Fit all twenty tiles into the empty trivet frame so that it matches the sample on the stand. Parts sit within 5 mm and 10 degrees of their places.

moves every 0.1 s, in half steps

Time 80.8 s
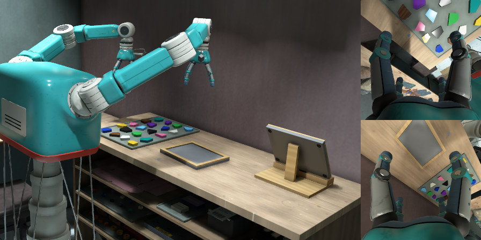C516 R522589705500600500431500572126t500427623i572500623m500572623r428500623e501549637 L441603788500600500570500428126t500573623i573500623m500427623r427500623e370561791

R498496499 L498496499
R498494499 L498494499
R498486499e503494499 L498484499e502496501
R497472498e504486498 L499472497e501488503
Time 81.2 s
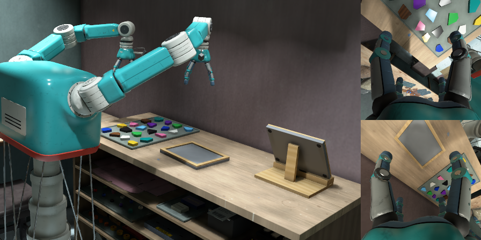C516 R522587705499600500431500572126t500427623i572500623m500572623r428500623e501549637 L441601788500600500570500428126t500573623i573500623m500427623r427500623e370561792

R498462496e503474499 L498462496e502476501
R498454496e502468501 L497456498e500470500
R498446499e501464503 L498446499e501464498
R498446499e500462504 L498444499e502460497
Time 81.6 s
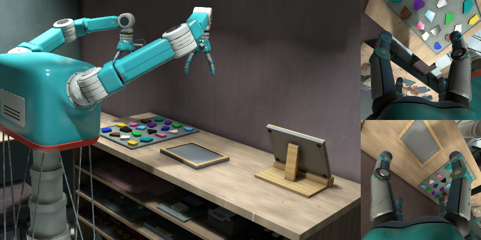C516 R522577705500600500431500572126t500427623i572500623m500572623r428500623e501542638 L441591787500600500570500428126t500573623i573500623m500427623r427500623e371555791

R498450499e499462502 L498450499e501462498
R498456499e500464500 L498456499e501464498
R498456499e500464500 L499456497e501464498
R498456499e500464500 L499456497e501464498
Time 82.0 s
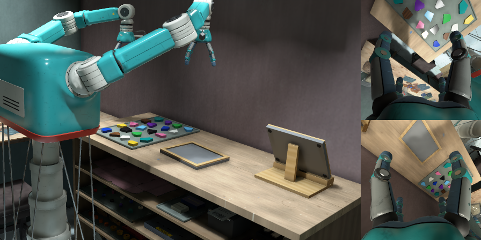C516 R522567705500600500431500572126t500427623i572500623m500572623r428500623e501534638 L441582787500600500570501428126t500573623i573500623m500427623r427500623e371546791

R498458499e500464500 L498458499e500464500
R498458499e502464501 L498458499e500464500
R498456499e502462501 L498456499e500462500
R498452499e500460500 L498452499e501460498
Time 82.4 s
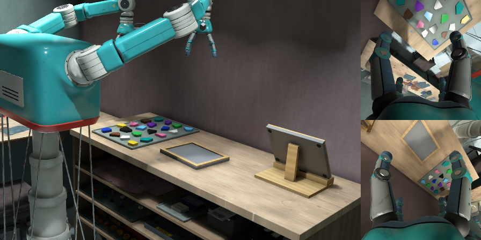C516 R522559705500600500431500572126t500427623i572500623m500572623r428500623e501526638 L441573788499600500570501428126t500573623i573500623m500427623r427500623e371538791

R499452497e500462500 L498452499e501460498
R499456497e502464501 L498456499e500462500
R498458499e502464501 L498458499e500464500
R498458499e502464501 L498458499e500464500
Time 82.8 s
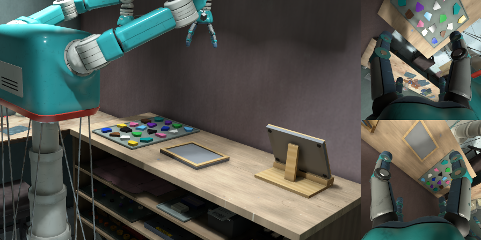C516 R522550705500600500431500572126t500427623i572500623m500572623r428500623e501517639 L441564788499600500570501428126t500573623i573500623m500427623r427500623e371530790

R498456499e503464499 L498458499e502464501
R497458498e503464499 L499458497e502464501
R498462499e504466498 L499462497e501466503
R499472497e506474499 L498470499e500474504
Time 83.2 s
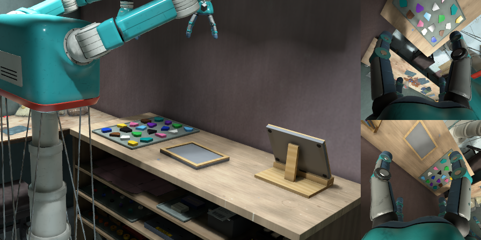C516 R522542705500600500431500572126t500427623i572500623m500572623r428500623e502510639 L441556788500600500570501428126t500573623i573500623m500427623r427500623e372522791

R499482497e506488499 L498482499
hold
hold
hold
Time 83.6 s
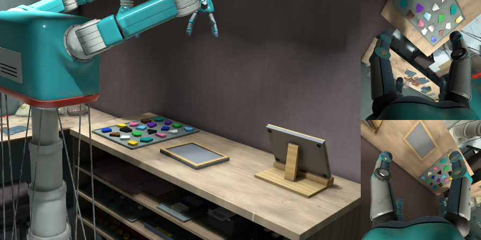C516 R523541705500600500431500572126t500427623i572500623m500572623r428500623e503508639 L441555788499600500570501428126t500573623i573500623m500427623r427500623e372520791

hold
hold
E502507
E510528
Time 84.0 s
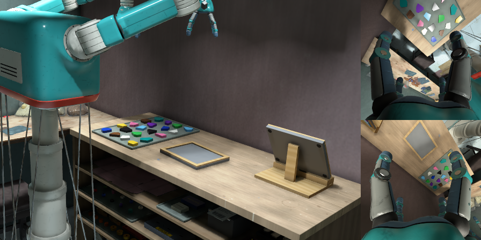C516 R522540705500600500431500572126t500427623i572500623m500572623r428500623e503508639 L441555788499600500570501428126t500573623i573500623m500427623r427500623e372520791

E520556
E528576
E528576
E519554
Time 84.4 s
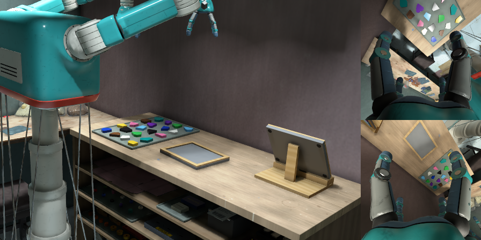C516 R522540705500600500431500572126t500427623i572500623m500572623r428500623e503508639 L441555788499600500570501428126t500573623i573500623m500427623r427500623e372520791

hold
hold
hold
hold
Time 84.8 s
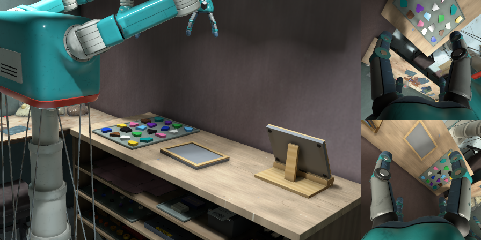C516 R522540705500600500431500572126t500427623i572500623m500572623r428500623e503508639 L441555788499600500570501428126t500573623i573500623m500427623r427500623e372520791

hold
hold
hold
B494500497
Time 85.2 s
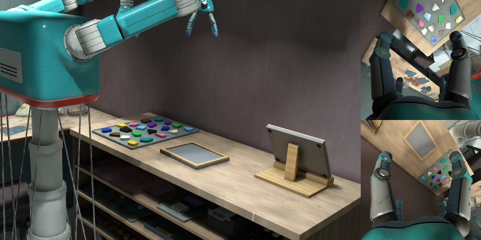C516 R522540705500600500431500572126t500427623i572500623m500572623r428500623e503508639 L441555788499600500570501428126t500573623i573500623m500427623r427500623e372520791

B484500491
B472500483
L490492490 B461500476
R492494491 L493494492 B451500470
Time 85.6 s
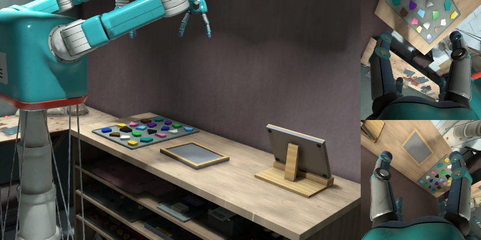C516 R513540689500600500434500575126t500427623i572500623m500572623r428500623e493508626 L436555776499600500566501425126t500573623i573500623m500427623r427500623e367520784

L498496496 B444500464
B438500459
B435500454
B436499453
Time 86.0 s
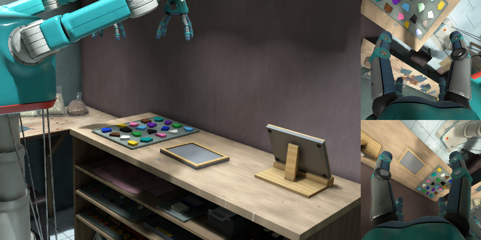C516 R494540661500600500440500580126t500427623i572500623m500572623r428500623e469508601 L424554753499600500560501420126t500573623i573500623m500427623r427500623e357520768

L498498499 B438498450
B444498449
B451498449
B462498454
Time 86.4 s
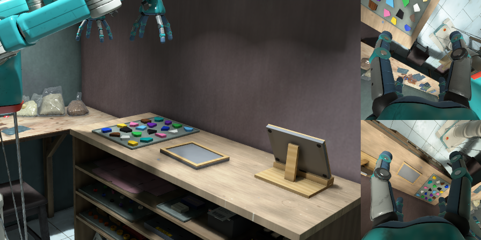C516 R475540637500600500446500584126t500427623i572500623m500572623r428500623e445508579 L412554735500600501554501416126t500573623i573500623m500427623r427500623e347520754

B473497460
B486497467
B497496474
L505500503 B505496479
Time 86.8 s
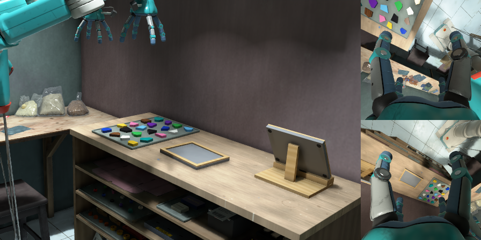C516 R471540625500600500453500588126t500427623i572500623m500572623r428500623e435508567 L416554726500600501548501412126t500573623i573500623m500427623r427500623e349520749

B510495477
B516494473
B520493470
B524492468
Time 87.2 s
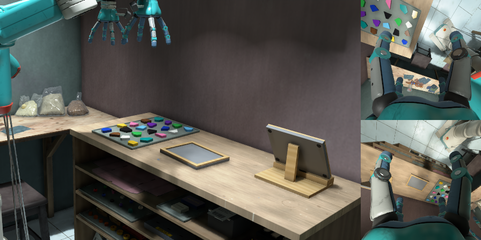C516 R475540609500600500465500593126t500427623i572500623m500572623r428500623e432508558 L433554718500600501536501407126t500573623i573500623m500427623r427500623e368520748

B529490460
L501498498 B533489455
B536487451
B538486447
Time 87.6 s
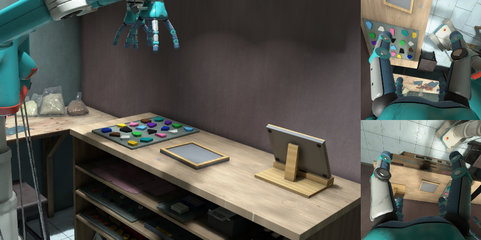C516 R481540586500600500484500599126t500427623i572500623m500572623r428500623e428508545 L461554701500600501516501401126t500573623i573500623m500427623r427500623e402520744

R500498498 B540484444
L500498500 B541481442
B541479442
L500498498 B540477444
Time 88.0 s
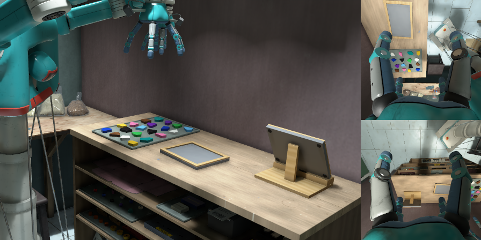C516 R482541559500600500508500600126t500427623i572500623m500572623r428500623e421508531 L490555674500600501493501400126t500573623i573500623m500427623r427500623e442520731

R498498498 B539475446
B537473451
B534471457
B530469464
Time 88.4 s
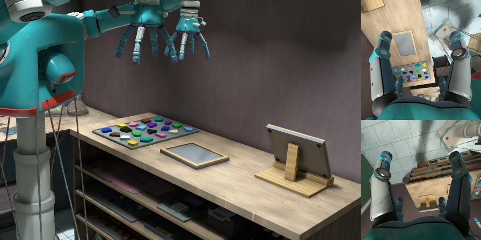C516 R479541534500600500528500596126t500427623i572500623m500572623r428500623e412508520 L511555646500600501472501404126t500573623i573500623m500427623r427500623e476520710

B526467472
B521465480
B516464490
R495494504 B511462499
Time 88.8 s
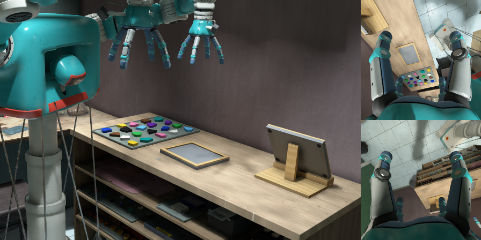C516 R476541521499600500539500592126t500427623i572500623m500572623r428500623e407508514 L520555628500600501461501408126t500573623i573500623m500427623r427500623e494520695

R496494504 B506461509
L496496505
R497496504
hold
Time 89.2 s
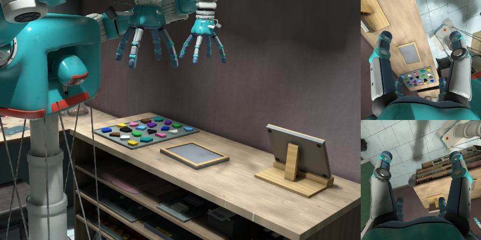C516 R481540524499600500536500593126t500427623i572500623m500572623r428500623e412508514 L521555633500600501464500407126t500573623i573500623m500427623r427500623e495520697

hold
L496496495
hold
hold
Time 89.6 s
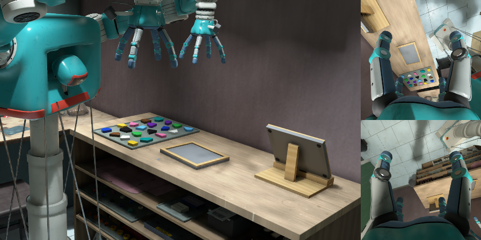C516 R480541523499600500536500593126t500427623i572500623m500572623r428500623e412508514 L521555632500600501464501407126t500573623i573500623m500427623r427500623e495520696

R495496503
hold
hold
B500500500 E507499
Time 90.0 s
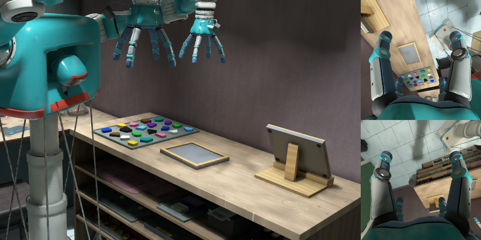C516 R479540523500600500537500593126t500427623i572500623m500572623r428500623e411508513 L521554631500600501464501407126t500573623i573500623m500427623r427500623e495520696

E528497
E559494
R493496499 L495496498 E592490
E619488
